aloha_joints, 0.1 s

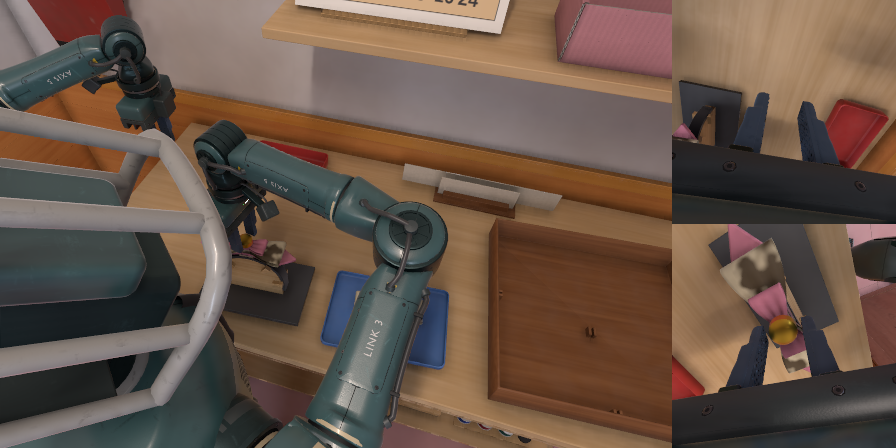R joints 105 -8 -87 88 -75 92 -2, 320 136 176, -2 0 -100, -99 -17 2, 34. L joints 146 75 -126 109 -72 104 -35, 368 390 237, 0 1 -100, 92 40 1, 30. Torso joints 358. Base. Camera 43 -272 783, 51 37 -77, 60 -80 1
[2.557, 1.317, -2.192, 1.905, -1.256, 1.820, -0.604, 0.27, 1.827, -0.148, -1.512, 1.543, -1.301, 1.597, -0.038, 0.31, 0.358, 0.000, 0.000, 0.000]

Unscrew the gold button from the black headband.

[2.557, 1.317, -2.192, 1.905, -1.255, 1.820, -0.604, 0.27, 1.865, -0.145, -1.546, 1.549, -1.269, 1.558, 0.461, 0.31, 0.358, 0.000, 0.000, 0.000]
